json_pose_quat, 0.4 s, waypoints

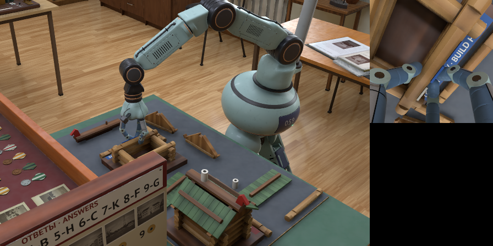R -174 -619 82, 9 -4 -99, -100 -1 -9, 17, tips 0 -23 147, 10 10 144, -10 9 143. Base. Camera 889 -1419 965, -61 60 -53, 69 72 2
{"arm": {"position": [-0.174, -0.619, 0.082], "rotation": [0.019, -0.710, 0.702, -0.047], "gripper": 0.017, "thumb": [0.000, -0.023, 0.147], "index": [0.010, 0.010, 0.144], "middle": [-0.010, 0.009, 0.143]}, "base": [0.000, 0.000, 0.000]}

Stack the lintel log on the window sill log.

{"arm": {"position": [-0.172, -0.618, 0.081], "rotation": [0.020, -0.713, 0.699, -0.047], "gripper": 0.022, "thumb": [0.000, -0.026, 0.147], "index": [0.013, 0.012, 0.144], "middle": [-0.013, 0.010, 0.143]}}
